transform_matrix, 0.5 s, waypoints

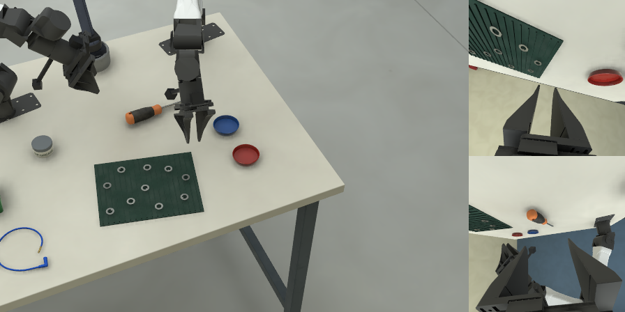R 207 -85 121, 33 72 -61, -93 35 -8, 75. L 491 42 87, 62 -23 -75, 24 97 -10, 26. Camera 1582 -594 1398, -55 39 -74, 55 83 2
right matrix: -0.157 -0.932 0.325 0.207 -0.595 0.353 0.722 -0.085 -0.788 -0.080 -0.610 0.121; gripper: 0.075
left matrix: -0.745 0.237 0.624 0.491 0.113 0.966 -0.233 0.042 -0.658 -0.104 -0.746 0.087; gripper: 0.026

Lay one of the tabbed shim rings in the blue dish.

left matrix: -0.698 0.338 0.631 0.488 0.230 0.941 -0.250 0.000 -0.678 -0.029 -0.734 0.072
